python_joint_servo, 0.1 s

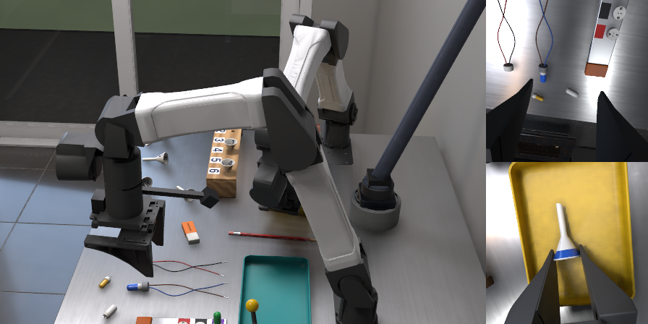R joints 69 35 90 77 95 -10, 177 -54 23, -5 -39 -92, -99 17 -2, 29. L joints 0 22 78 77 88 -3, 396 294 117, 3 -3 -100, 6 100 -3, 75. Camera 211 1195 851, 4 -85 -52, -100 -5 1
right.servo_j([1.209, 0.604, 1.579, 1.351, 1.661, -0.169])
right.gripper.move(0.029)
left.servo_j([0.006, 0.391, 1.368, 1.352, 1.537, -0.051])
left.gripper.move(0.075)

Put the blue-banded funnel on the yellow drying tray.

right.servo_j([1.209, 0.604, 1.580, 1.350, 1.661, -0.169])
right.gripper.move(0.044)
